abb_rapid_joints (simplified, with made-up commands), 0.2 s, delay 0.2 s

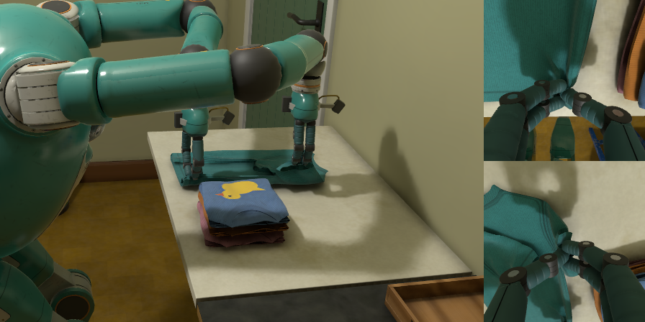R joints 124 46 -86 79 -80 88 -22, 581 -87 857, 0 -7 -100, -16 -99 7, 0, tips 0 -4 142, 12 5 144, -12 6 145. L joints 120 36 -79 116 -90 80 18, 363 -53 818, 1 -9 -100, 2 -100 9, 0, tips 0 6 142, 12 -6 144, -12 -6 144. Torso joints 354. Base. Camera 135 -1285 1418, 23 88 -41, 97 -23 6
T_ROB_R: MoveAbsJ [124.1,46.5,-86.2,79.2,-80.0,88.2,-22.1], v10, fine, tool0;
T_ROB_R: g_MoveTo 0.0;
T_ROB_R: Set_thumb [0.0,-3.5,142.4];
T_ROB_R: Set_index [11.5,5.4,144.5];
T_ROB_R: Set_middle [-11.5,6.1,144.6];
T_ROB_L: MoveAbsJ [119.7,36.1,-79.5,116.4,-89.7,80.1,17.6], v10, fine, tool0;
T_ROB_L: g_MoveTo 0.0;
T_ROB_L: Set_thumb [0.0,5.8,142.5];
T_ROB_L: Set_index [11.5,-5.6,144.2];
T_ROB_L: Set_middle [-11.5,-5.9,144.5];
Set_torso [354.4];
Set_base [0.0,0.0,0.0];

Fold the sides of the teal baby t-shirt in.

T_ROB_R: MoveAbsJ [125.7,41.6,-85.8,75.4,-79.9,90.4,-26.9], v100, fine, tool0;
T_ROB_R: Set_thumb [0.0,15.0,130.8];
T_ROB_R: Set_index [11.5,-9.7,136.5];
T_ROB_R: Set_middle [-11.5,-10.1,136.5];
T_ROB_L: MoveAbsJ [118.2,39.7,-78.3,119.7,-90.3,78.2,17.2], v80, fine, tool0;
T_ROB_L: Set_thumb [0.0,-12.9,131.4];
T_ROB_L: Set_index [11.5,9.2,137.2];
T_ROB_L: Set_middle [-11.5,9.1,137.3];
Set_base [-0.1,0.1,0.0];
